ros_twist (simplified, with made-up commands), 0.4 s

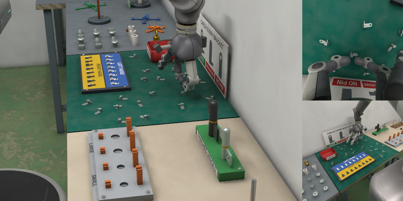R 718 -161 812, -2 6 -100, -25 97 6, 9, tips 0 -18 158, 30 125 157, 0 14 160, -30 125 157. Camera 521 -1571 1446, 6 90 -43, 100 -8 -2

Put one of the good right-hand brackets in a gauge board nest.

twist: {linear: {x: 0.001, y: 0.001, z: -0.003}, angular: {x: 0.00, y: 0.00, z: 0.00}}
gripper: {position: 0.008}
thumb: {thumb_x: 0.000, thumb_y: 0.000, thumb_z: 0.000}
index: {index_x: 0.000, index_y: 0.000, index_z: 0.000}
middle: {middle_x: 0.000, middle_y: 0.000, middle_z: 0.000}
ring: {ring_x: 0.000, ring_y: 0.000, ring_z: 0.000}
